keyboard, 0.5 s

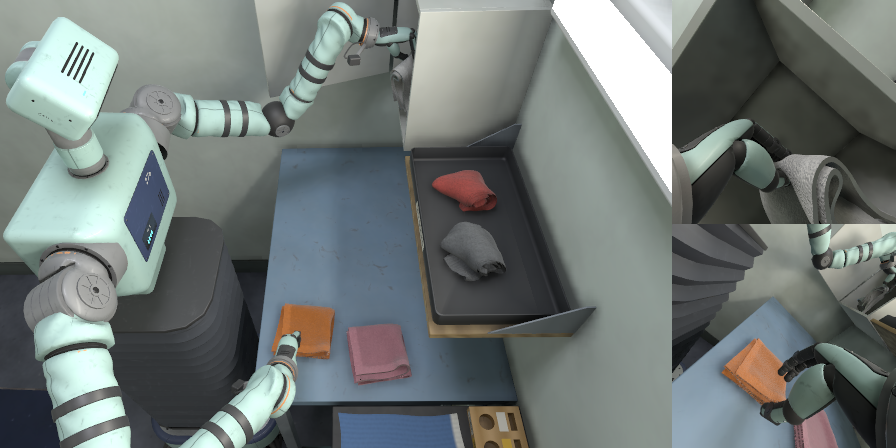R -125 970 413, 4 98 20, 19 -21 96, 40, tips 13 13 104, 17 65 105, 4 66 105. L 173 580 969, 57 82 2, -82 57 -3, 1, tips -1 -29 103, 18 -38 104, 3 -46 109. Base. Camera 1072, -2 77 63, 100 2 0

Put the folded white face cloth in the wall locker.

R> x1 L> d12 f7 w1 x1
